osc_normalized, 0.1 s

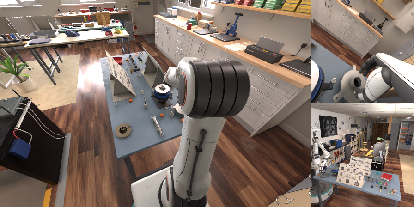R 501 -301 95, 0 -1 -100, 1 -100 1, 55, tips 21 28 177, 33 104 178, 9 105 178, -14 57 94, -30 55 85. Base. Head -22 45. Camera 17 125 689, 66 -27 -71, -37 -93 0

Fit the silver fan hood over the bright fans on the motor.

[0.001, 0.000, -0.036, 0.000, 0.000, 0.000, 0.19, 0.000, 0.000, 0.000, 0.000, 0.000, 0.000, 0.000, 0.000, 0.000, 0.000, 0.000, 0.000, 0.000, 0.000, 0.000, 0.000, 0.000, 0.000, 0.000, 0.000]
